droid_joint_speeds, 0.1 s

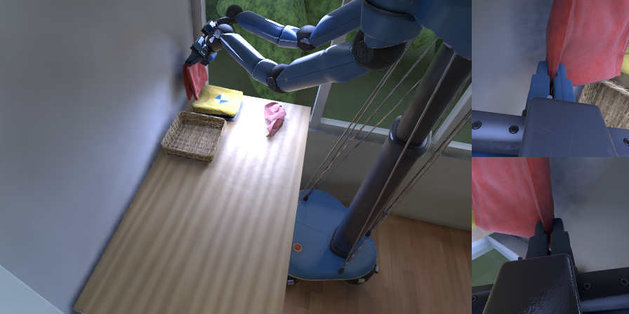R joints -3 41 60 17 -59 -108, 809 -126 288, 65 28 -71, 69 18 70, 8. L joints -24 42 58 -24 -61 -50, 777 -5 288, 71 7 -70, -68 -18 -71, 8. Torso joints 788. Base. Camera 62 968 1036, 29 -59 -75, -88 -47 3

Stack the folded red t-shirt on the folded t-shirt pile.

[0.01, 0.10, -0.38, 0.06, 0.27, -0.11, 0.95, 0.03, 0.10, -0.36, -0.05, 0.25, 0.10, 0.92, 0.000, 0.000, 0.000, 0.00]
